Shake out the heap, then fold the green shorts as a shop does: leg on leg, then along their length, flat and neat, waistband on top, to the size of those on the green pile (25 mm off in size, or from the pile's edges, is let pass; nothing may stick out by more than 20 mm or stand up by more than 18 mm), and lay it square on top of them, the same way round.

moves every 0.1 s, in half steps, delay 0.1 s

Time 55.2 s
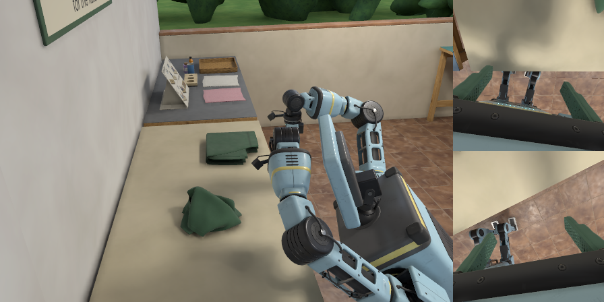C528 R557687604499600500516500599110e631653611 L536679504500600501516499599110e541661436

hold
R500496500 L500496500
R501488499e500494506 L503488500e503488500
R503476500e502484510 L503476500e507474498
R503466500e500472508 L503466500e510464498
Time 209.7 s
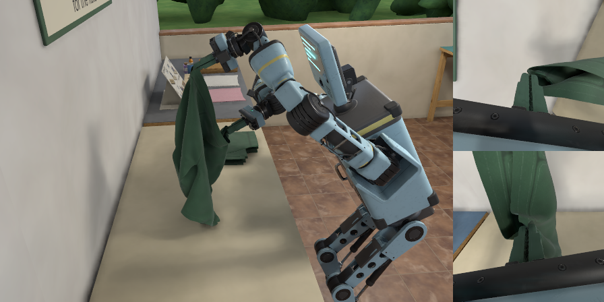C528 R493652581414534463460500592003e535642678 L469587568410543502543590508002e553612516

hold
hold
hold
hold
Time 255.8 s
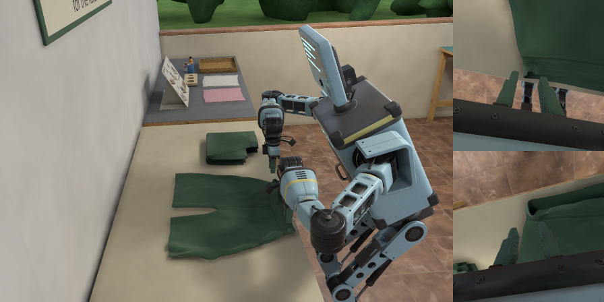C528 R541722631499600501506501400033e548671707 L546722542500600501494499600033e562679467

hold
hold
hold
R500500500
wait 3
R493478513500506500504 L502512504500500500489
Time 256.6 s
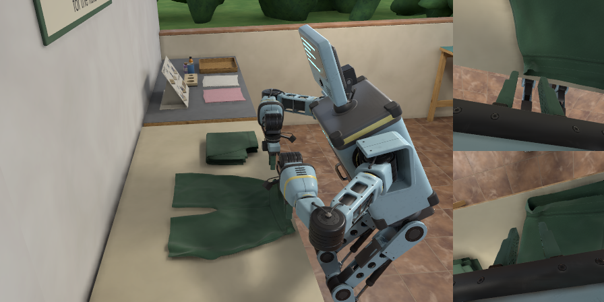C528 R541719631500600501506501400033e547669707 L546719542500600501494499600033e561677467

R484454526500512500508e518470522 L506526508500500500478
R483446530500514500500e521466525 L507530510
R484448529500514500503e519472521 L507530510500502500489
R482450527500514500500e517474516 L506530511
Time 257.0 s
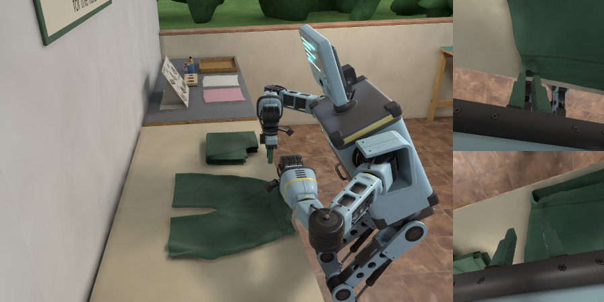C528 R538711635499600500498500400041e550664711 L547724543500600501494499600011e561679468

R480446530500514500500 L506528511500500500500
R479444540501516499500 L506526503
R477442547500520500504 L506522497e507504496
R476442549500520500500 L505520494
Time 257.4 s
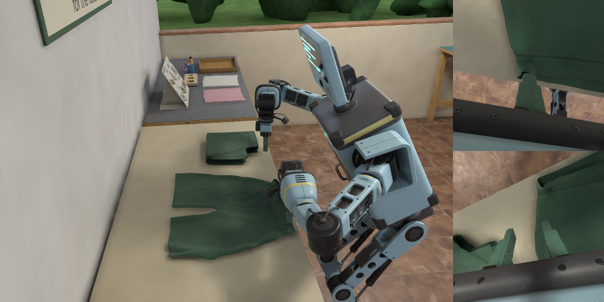C528 R534699643500600501487501401044e555658715 L548730545500600500495500600000e561683469

R473440552500520500500 L505520494
R473442552501520499500 L505522494
R472442550501522499503 L503520494
R459442552501524501500e519464506 L503516494
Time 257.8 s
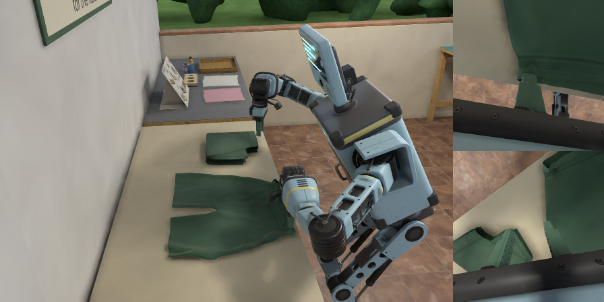C528 R528686654500600500472500404048e561655720 L549735544500600500494500600000e563685468

R448444555501524501500e519454504 L503512497
R444444557500524500500e513456498 L503512497
R441444557500526500503e500468492 L501512496
R442444556501526501500e495468487 L501512496
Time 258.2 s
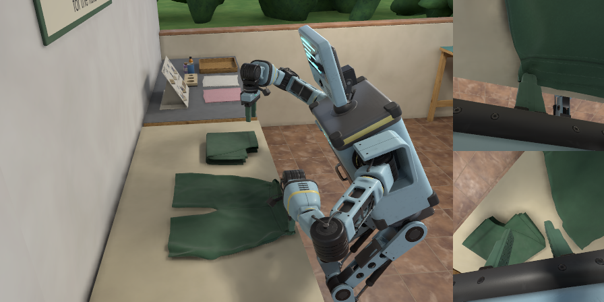C528 R518673666500600500454500411051e565646721 L550738543500600500495500600000e564686467

R441446557501526501500e494462483 L503512497
R442446556501526501500e489464479 L503510497
R445448553501524501500e487468476 L503510497
R464468532501516501500e490478482 L501508499
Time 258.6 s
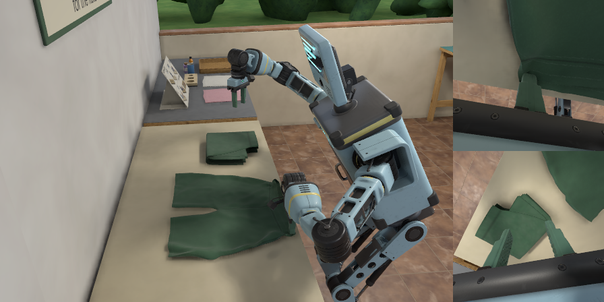C528 R505661678500600500438500422054e563639717 L550740542500600500494500600000e565687466

L501506499
hold
hold
hold
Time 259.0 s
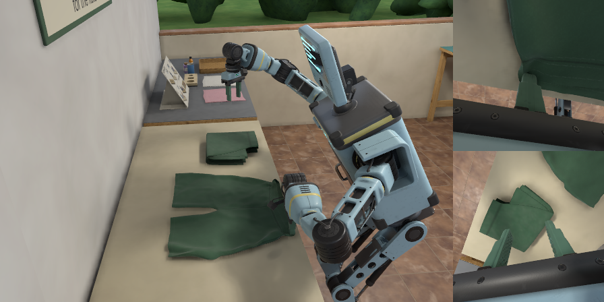C528 R501657683500600500432500427054e562636715 L550740542499600501495499600000e566687466

hold
hold
R499500499
R497502497
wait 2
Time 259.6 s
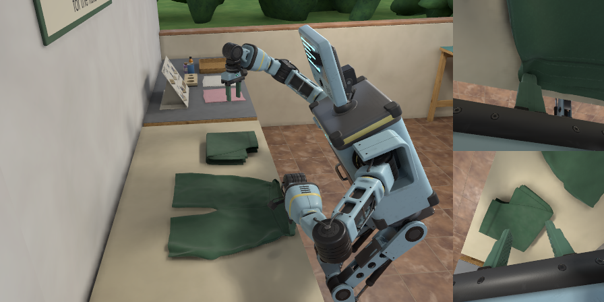C528 R501657682500600500432500426054e562636715 L550740542499600501495499600000e566687466

hold
L501488499
L501470499
L499458501
L500458508500502500510
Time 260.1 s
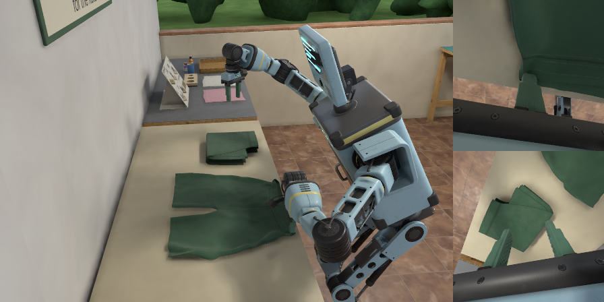C528 R501657682500600500432500426054e562636715 L550737542500600500495500600000e565686466

L504466539500514500500
R500500500 L509474572500528500518e434494564
L513476586500534500500
L513476586500536500509
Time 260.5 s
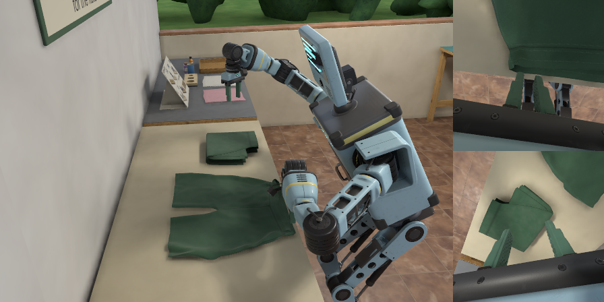C528 R501657682500600500432500426054e562636715 L551730550500600501505499600018e557683473

L512478583500534500500
L511478585500534500510
L513478586501534499500e452474595
L513478586500534500509e456454591
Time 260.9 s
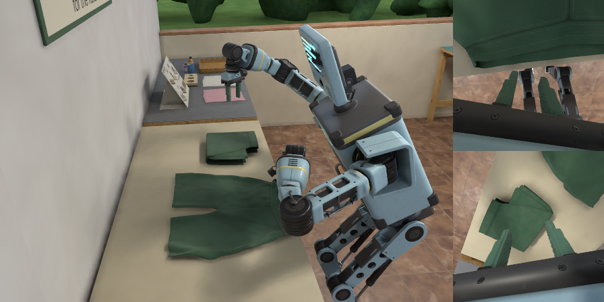C528 R501657682500600500432500426054e562636715 L554724569500600500532500595037e543683494

L512478583500534500500e466462592
L512478583500534500509
L512478583503534500500
L512478580503532500500
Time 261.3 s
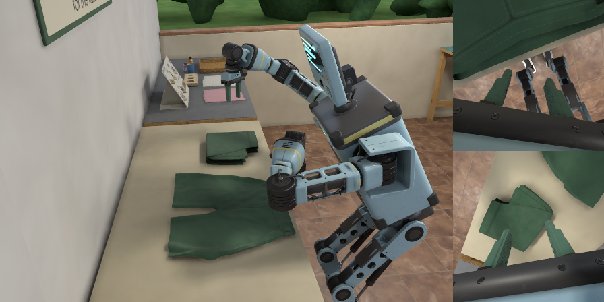C528 R501657682500600500432500426054e562636715 L557720588500600500555500583055e535675515

L507488551500520500500
hold
hold
hold
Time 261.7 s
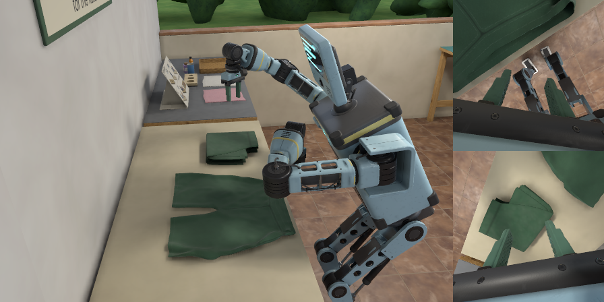C528 R501657682500600500432500426054e562636715 L559717599500600500568500574055e534673527

hold
hold
B500499501
B500497504
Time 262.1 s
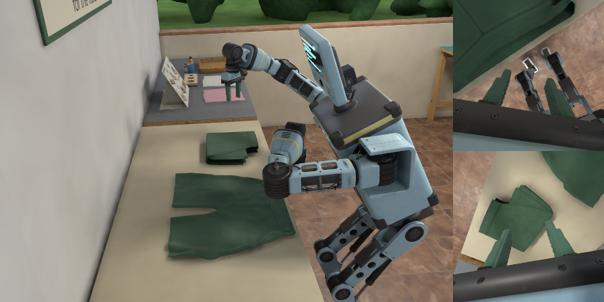C528 R501657682500600500432500426054e562636715 L559717599500600500568500574055e534673527

B500493509
B500489513
B500486517
B500483522
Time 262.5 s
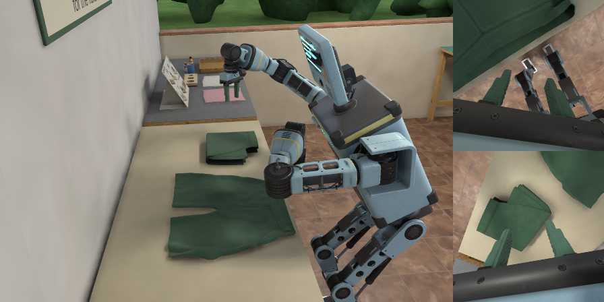C528 R498657682500600500434500425054e559636716 L558717600500600500566499575055e535673527

B500480526
B500477529
B500474533
B501471536
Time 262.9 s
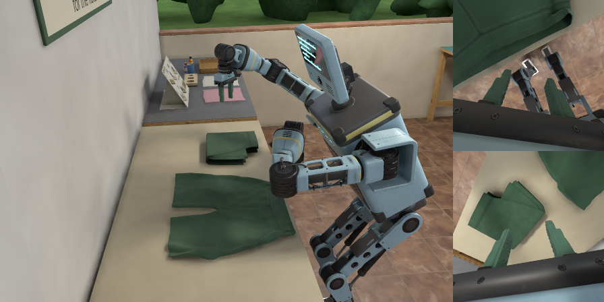C528 R491657680500600500440500420054e549636719 L557717603500600500560499580055e540673529

B501469539
B501467541
B501465543
B501464545
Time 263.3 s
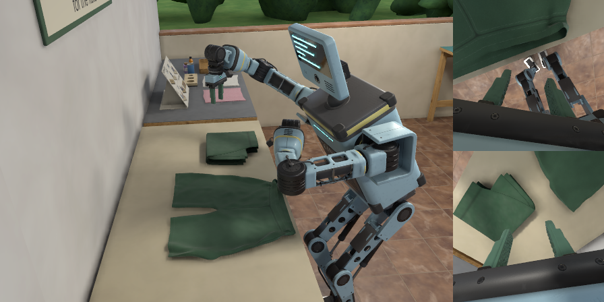C528 R480657676500600500450500413054e533636721 L555717608500600500550499587055e547673532

B501463547
B501462548
B501462548
B501462547
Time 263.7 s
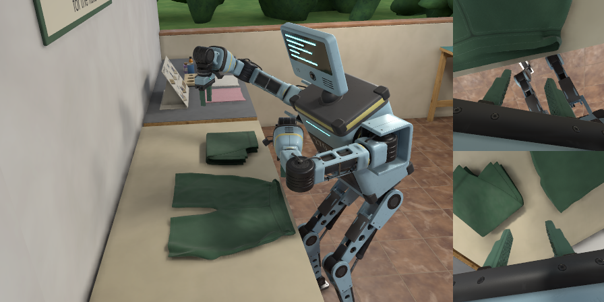C528 R468657670500600500463500407054e513636722 L552717613500600500537500593055e555673537

B501463547
B501463547
B501464546
B501465544
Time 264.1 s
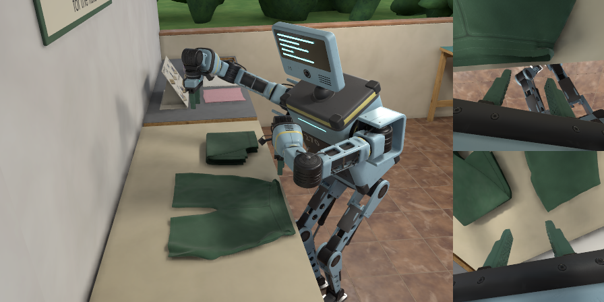C528 R457657662500600500477500403054e494636720 L548717618500600500523500597055e562673543

B501467542
B501469538
B501471536
B500474534
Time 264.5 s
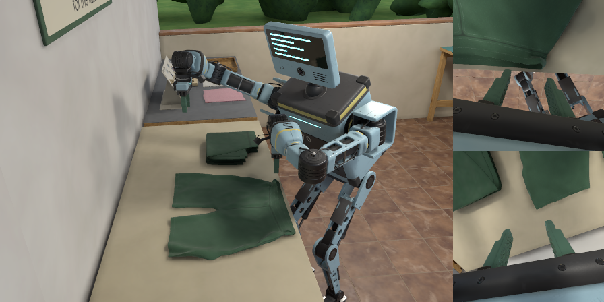C528 R448657654500600500490500401054e477636716 L544717622500600500510500600055e567673549

B500477530
B500479525
B500482522
B500486518
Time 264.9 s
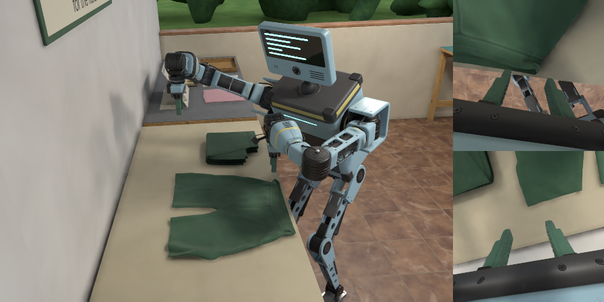C528 R442657647500600500499500400054e465636712 L541717624500600500501500600055e571673554

B500490513
L501498499 B500493509
hold
hold
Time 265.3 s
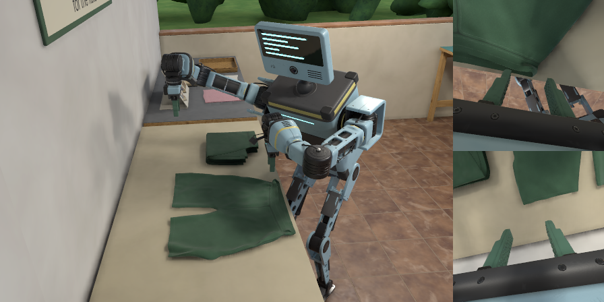C528 R439657643500600500504500400054e460636709 L539717625500600500496500600055e572673556

hold
hold
hold
R499506501
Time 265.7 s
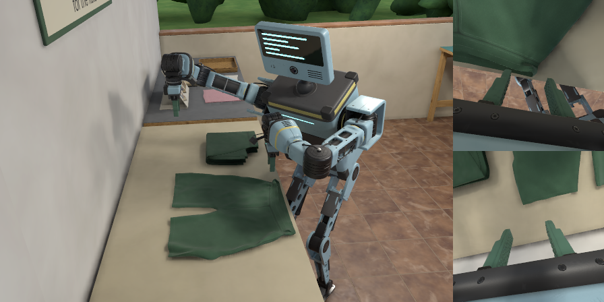C528 R439657643500600500504500400054e460636709 L539716625500600500496500600055e572673556

R497540503 L497506503
R497576506500500500497 L493512507500500500497
R496592507 L492516509
R496590507499498499500e495534528 L490516507
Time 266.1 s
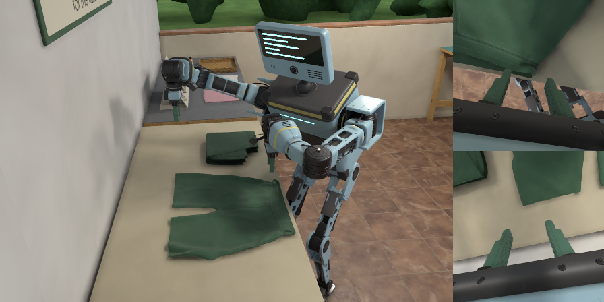C528 R439666644499600500504500400053e459641712 L538718626500600500496500600054e572674557

R497592506 L492516506500498500500
R497592506 L492514509
R497592506 L492514509
R496590507500500500496 L492514509
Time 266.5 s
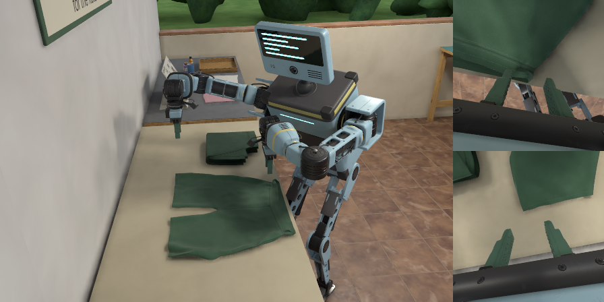C528 R438686645500600500504500400051e458649718 L536721627500600500495500600052e570676559

R497590509500498500500e501524517 L493514507500500500497
R499590507500498500497 L493514507
R497590506 L493516507
R496592507 L490516507499498501500
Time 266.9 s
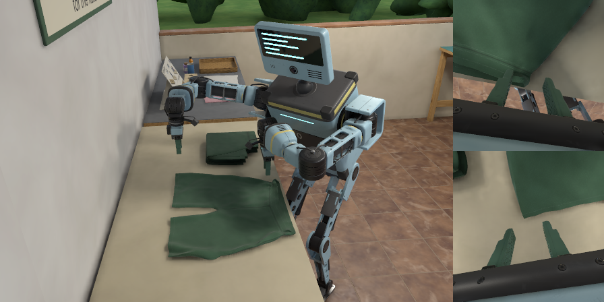C528 R438706646500600500505500400045e457655721 L535724629500600500495500600049e569677560

R496592507 L490514507
R497586506 L493516507
R499566504 L496524507
R500546503 L497534506
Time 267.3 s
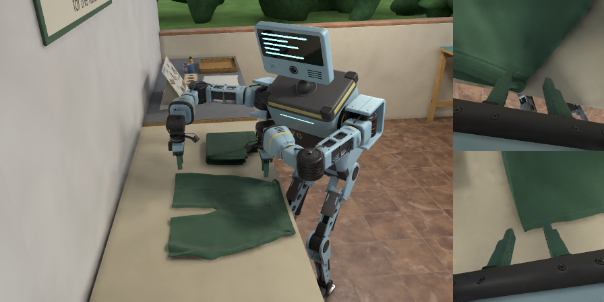C528 R437726648500600500505500400045e457662722 L533728631500600500494500600049e568679562

R500540503e500506500 L502540504
R499536504e500504500 L502536504
R499520501 L500522503
R501506501500498500500
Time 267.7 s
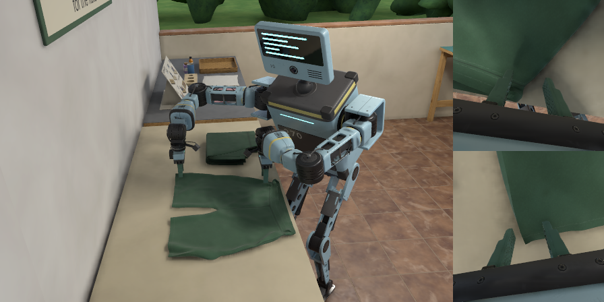C528 R436736649500600500505500400045e457664721 L533736632500600500494500600049e568683564

hold
R500500500
R500502500 L500502500
R500508500 L500508500
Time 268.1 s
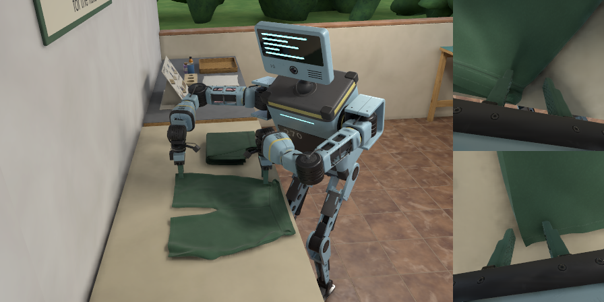C528 R437737649500600500506500400045e457664721 L533737632500600500494500600049e568684564

R500514500 L501514499
R500518497 L500518497
R500518497 L499518499
R500510500 L500510500
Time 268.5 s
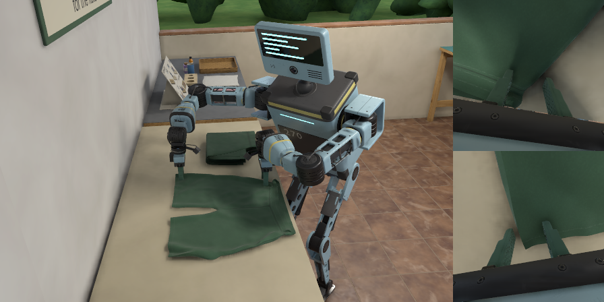C528 R437739649500600500506500400045e457665720 L533740632500600499494500600049e569685564

hold
hold
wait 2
R499502499500500500491 L500502497501500499491
R500502497500500500484 L500502494501500499483
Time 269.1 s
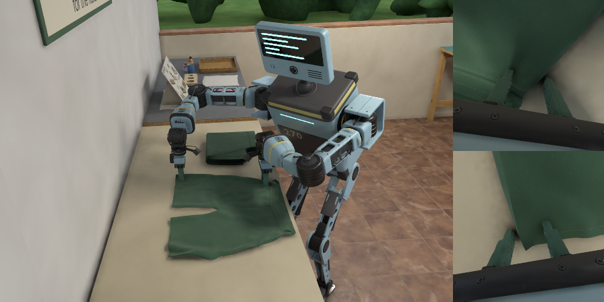C528 R437740648500600500506500400045e457666720 L533741632500600499494501600049e569686564

R500502494 L500500494
R500502494500500500490 L500500494500500500490
R500502494500500500490 L500502494500500500490
R501502496501500499493 L500502494500500500492
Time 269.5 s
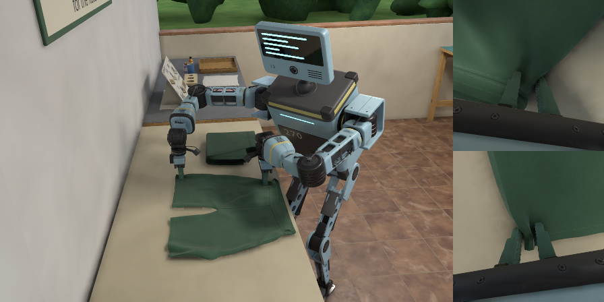C528 R437740647500600499506499400020e457666720 L533741630500600500494500600022e569686563

R500502494 L501502493
R500502494500500500494 L501502493500500500494
R501502493 L500502492
R501502493500500500495 L498502493
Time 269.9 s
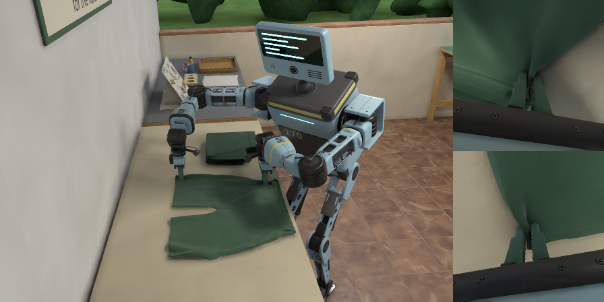C528 R437740646500600500506500400011e456666718 L533741629500600500494500600008e570686562

R500504494500500500495 L500502494
R500504494500500500495 L501502493
R501502496500500500495
R500502497500500500495
